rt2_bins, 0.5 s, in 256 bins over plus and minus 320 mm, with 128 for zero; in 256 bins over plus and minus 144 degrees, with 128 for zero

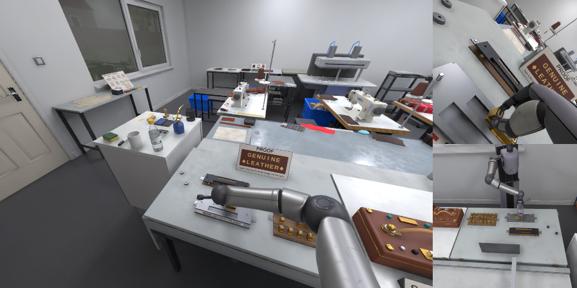R 574 -36 50, 0 0 -100, 95 -30 0, 4, tips 13 28 105, 13 52 105, 5 38 53, -9 36 47. Base. Camera 140 -2 671, 82 0 -57, 0 -100 0

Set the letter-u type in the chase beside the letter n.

0 127 127 126 128 128 128 254 128 128 128 128 128 128 128 128 128 128 128 128 128 128 128
